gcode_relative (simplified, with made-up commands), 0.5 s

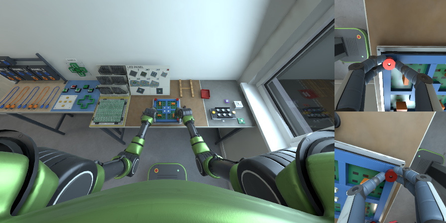R 546 -102 899, 0 0 -100, -93 -38 0, 17, tips 0 -18 145, 12 15 146, -12 18 147. L 548 117 900, 0 1 -100, 100 -8 0, 18, tips 0 17 145, 12 -17 147, -12 -18 146. Base. Head 0 60. Camera 101 0 1815, 50 0 -87, 0 -100 0

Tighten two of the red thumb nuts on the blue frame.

T1 G91 G1 X-0.5 Y0.8 Z2.3 A-0.1 B0.2 C27.8 S26.7
T1 M100 (thumb) 0.0 -17.6 4.9
T1 M100 (index) 0.0 12.3 2.8
T1 M100 (middle) 0.0 15.4 3.9
T2 G91 G1 X-1.3 Y1.6 Z2.3 A0.0 B0.2 C27.9 S25.8
T2 M100 (thumb) 0.0 12.5 2.6
T2 M100 (index) 0.0 -12.6 2.5
T2 M100 (middle) 0.0 -11.3 2.1
